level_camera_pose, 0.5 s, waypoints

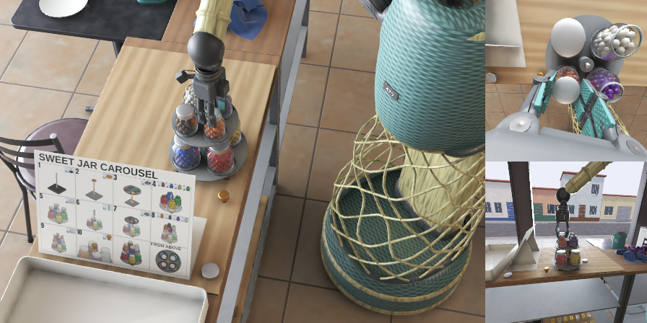R -114 1333 1158, 0 100 -1, 46 0 89, 44. Base. Camera 2388, -2 80 60, 100 3 0
R471833539500600499546500589044 B500500500

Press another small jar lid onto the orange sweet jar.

R471836540500600499546500589029
